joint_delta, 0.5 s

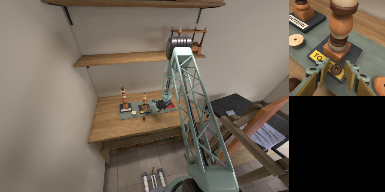R joints 13 62 117 -42 -39 2, 855 -38 61, 56 30 -77, 47 -88 0, 44. Torso joints 334. Base. Camera 64 191 934, 76 -17 -63, -22 -98 0

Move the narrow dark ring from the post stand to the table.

R499501500504498495480
